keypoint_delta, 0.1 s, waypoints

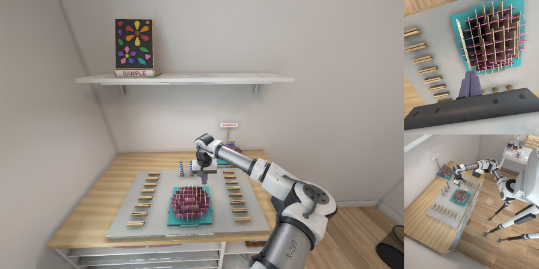R 11 524 465, 0 100 0, -100 0 -4, 0. Base. Camera 656, 0 49 87, 100 0 0

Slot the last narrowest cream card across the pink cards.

R501529500495500500504500501 B500500500
